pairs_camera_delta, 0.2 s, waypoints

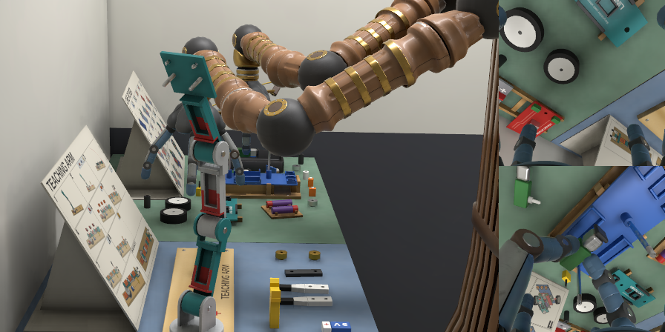R -9 -50 2207, -2 98 21, 0 21 -98, 13, tips 0 -17 178, 117 0 176, 0 15 178, -117 0 176. L -131 22 1938, -7 97 25, 100 7 4, 195, tips 0 110 179, 110 0 179, 0 -110 179, -110 0 179. Base. Camera 652, 2 -96 -27

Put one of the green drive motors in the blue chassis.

R: position x=+0 y=+23 z=+6 rotation rx=+0.0 ry=-0.1 rz=-0.1 grip=-12 thumb thumb_x=+0 thumb_y=+14 thumb_z=-8 index index_x=+0 index_y=+0 index_z=+0 middle middle_x=+0 middle_y=-19 middle_z=-12 ring ring_x=+0 ring_y=+0 ring_z=+0 | L: position x=+0 y=+0 z=+0 rotation rx=+0.0 ry=-0.2 rz=-0.1 | base forward=+0 left=+0 turn_left=+0.0
